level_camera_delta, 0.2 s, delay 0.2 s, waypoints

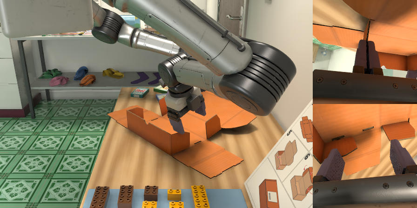R 91 413 864, 25 95 20, 72 -32 61, 84. L 50 442 1115, -41 85 -32, 62 1 -78, 2. Base. Camera 510, -1 39 92, 100 1 0

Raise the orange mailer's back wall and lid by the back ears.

R500502500501500499501 L468489476538500452498 B500500500
